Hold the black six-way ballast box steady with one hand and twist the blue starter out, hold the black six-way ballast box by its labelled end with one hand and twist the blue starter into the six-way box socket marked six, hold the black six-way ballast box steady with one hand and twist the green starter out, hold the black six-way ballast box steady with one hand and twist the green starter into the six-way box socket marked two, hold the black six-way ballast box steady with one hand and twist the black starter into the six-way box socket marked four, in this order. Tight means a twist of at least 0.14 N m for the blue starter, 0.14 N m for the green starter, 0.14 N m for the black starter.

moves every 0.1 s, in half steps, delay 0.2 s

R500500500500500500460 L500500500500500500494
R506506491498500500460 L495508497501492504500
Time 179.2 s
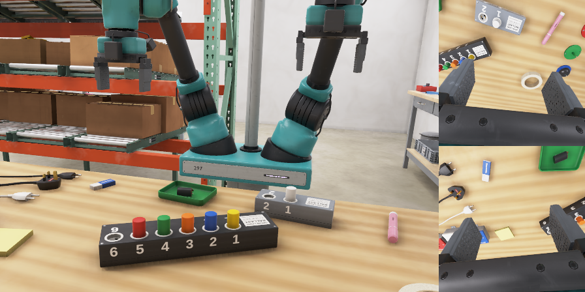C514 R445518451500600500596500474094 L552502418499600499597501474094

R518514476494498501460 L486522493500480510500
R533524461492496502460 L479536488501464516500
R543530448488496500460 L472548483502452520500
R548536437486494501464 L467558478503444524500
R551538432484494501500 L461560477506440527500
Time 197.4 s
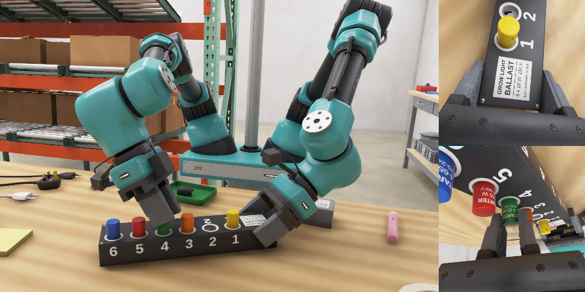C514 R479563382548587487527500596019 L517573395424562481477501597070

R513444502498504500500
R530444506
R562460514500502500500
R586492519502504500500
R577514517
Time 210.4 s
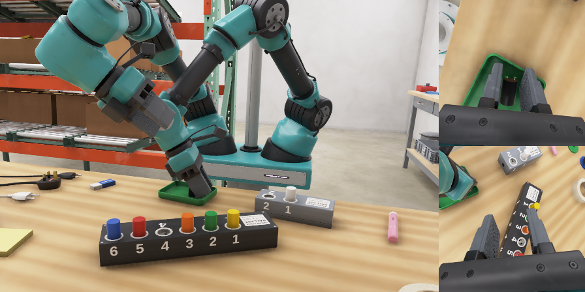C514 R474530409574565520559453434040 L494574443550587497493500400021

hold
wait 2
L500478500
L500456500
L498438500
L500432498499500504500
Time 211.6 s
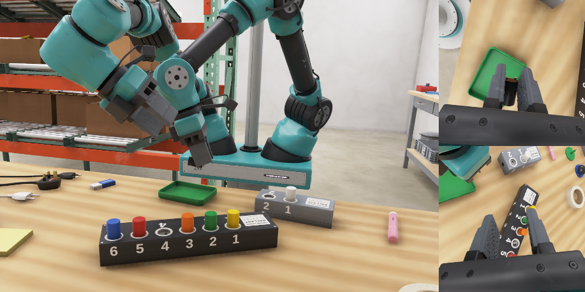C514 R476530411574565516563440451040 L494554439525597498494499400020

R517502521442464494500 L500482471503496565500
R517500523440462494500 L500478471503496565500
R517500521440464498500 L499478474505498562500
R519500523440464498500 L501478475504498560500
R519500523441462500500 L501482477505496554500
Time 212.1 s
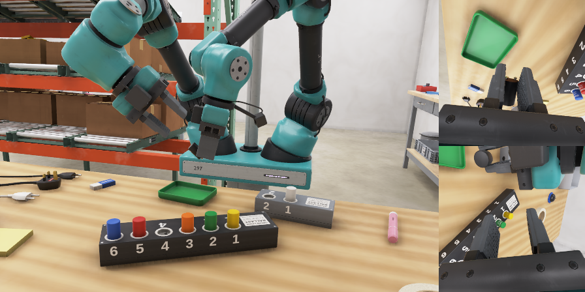C514 R480530416574567506566425505040 L494549432472596499498498400020

R517500521441462502500 L502484479504498542500
R517500521441462502500 L501488485502500530500
R517500521442464504500 L499494494501500516500
R517498523442464506500
R515500522446466507500
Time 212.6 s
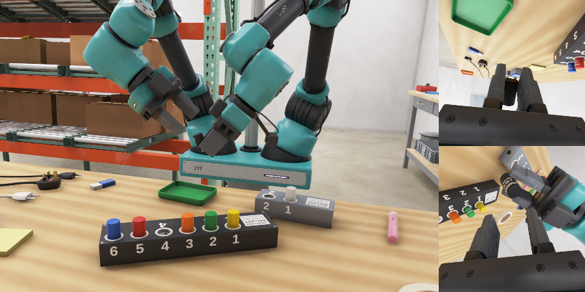C514 R485530422575566494553446565040 L494545427437578500500500400020

R516500519448468507500
R513500516458474504500
R509500513470480504500 L500500500
R503500505484490503500
hold
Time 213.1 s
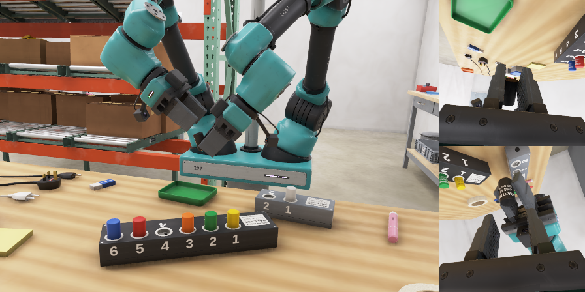C514 R489530428574565484530488595040 L494545427436577500500500400020

hold
R504510497500500500491
R507520494500498500500
R509526496
R510526498
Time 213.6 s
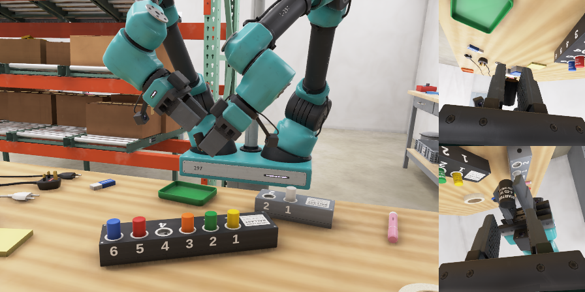C514 R490532428574565484529490595033 L494544427436577500500500400020

R508520500
R504512501
R502506500
R500504500
R500502500
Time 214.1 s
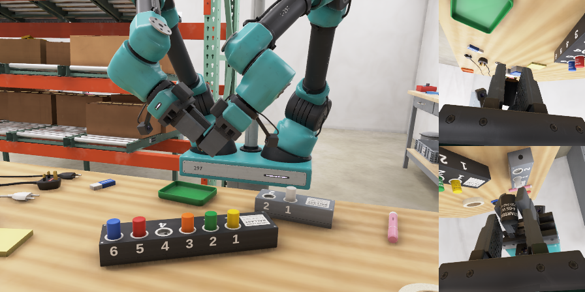C514 R492537427575565485528490595031 L494544427436577500500500400020

hold
R500500500502500500478
hold
hold
hold
hold
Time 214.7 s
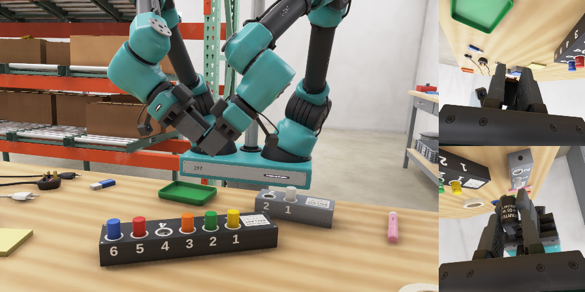C514 R492537427575565485528489595020 L494544427436577500500500400020

hold
L500500500500500500510
hold
hold
hold
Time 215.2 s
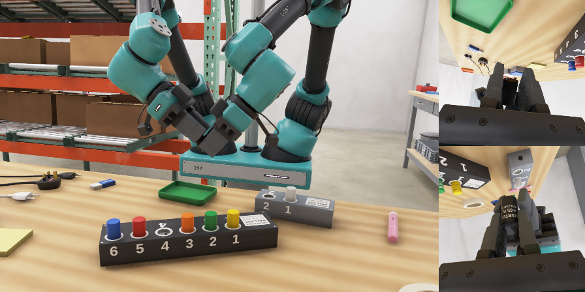C514 R492537427575565485528489595020 L494544427436577500500500400028

R497494495 L510500500
R489484486498500502500 L526500499
R483490467498498509500 L542506487502498498540
R481510439499496515500 L551518469502494489540
R481530418500496518500 L551530449504490481540
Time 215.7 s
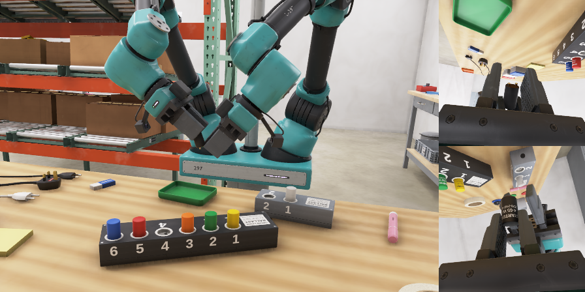C514 R490535425574566485528491595020 L498545427436577500500500400030

R478534413498496519500 L542538436505486474540
R478536411498496521500 L538542427502484471540
R477538409498496521500 L535542423502484469500
R479536408498496521500 L535542423502484469500
R478534413500494520500 L535540430501484473500
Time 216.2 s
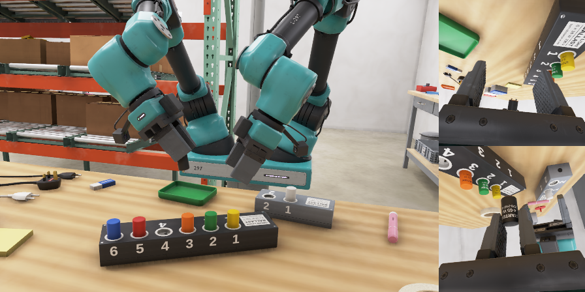C514 R484544400560579488524496597020 L512555409456590497513503401075

R483528428499496516500 L529532443500488478500
R489524445498498513500 L522524457498490482500
R493514465 L513514473500494490500
R497508484 L505508487
R497500496500500502500 L499502496500498498500
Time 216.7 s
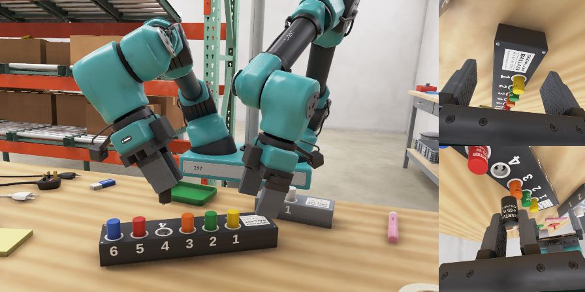C514 R480551383549586490521500598020 L519562395474596495523501403088

hold
L500500500
R500506500 L500508502498502500500
R500518502 L500524502
R500528502 L500536502
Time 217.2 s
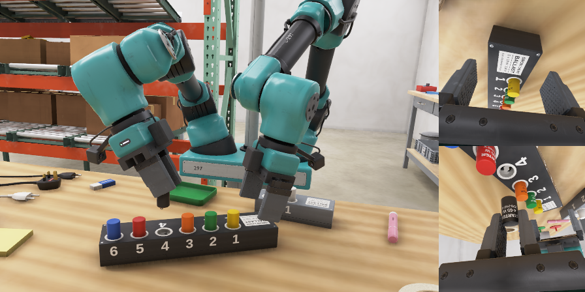C514 R480551382549587490521500598020 L519563395475597494524500403088

R500530500 L500544502
R500530500 L498544500
R498528500 L500540500
R498518500498498500500 L500526500
R500508500 L500512500
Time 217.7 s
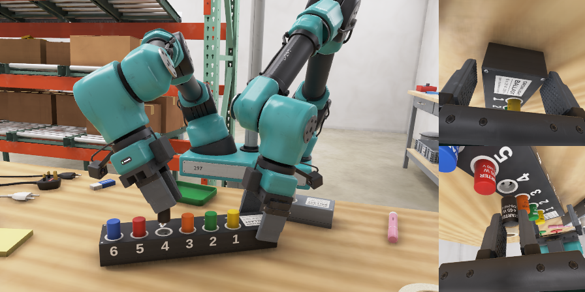C514 R479559383549587490521500598020 L519574395475597494523500403088

R502500502500500500500
hold
R500500500 L500500500500500500467
hold
hold
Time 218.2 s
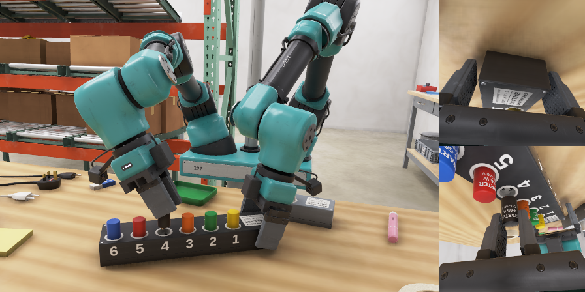C514 R480560383549587490520500598020 L519576395475597494524500403084

hold
hold
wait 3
R500502500
R500506500
R500510500
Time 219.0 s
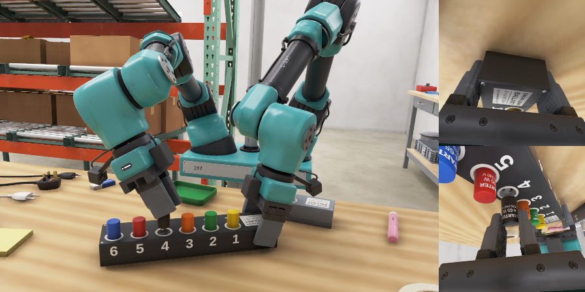C514 R480560383549587490521500598020 L519576395475597494523500403070

R500510500
R502510500
R502510500
R500510500
R500510500
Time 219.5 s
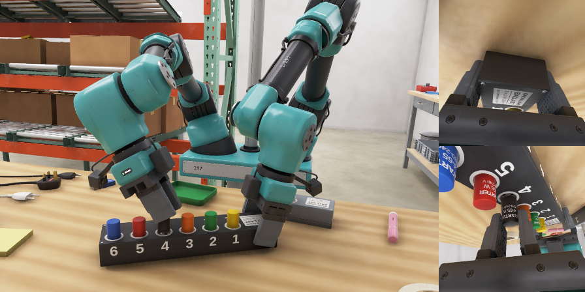C514 R480562383549587490521500598020 L519576395475597494523500403070

R500510500
R500508500500502500500
R500504500500508498500
R500502500500522500500
R500502498500532500500
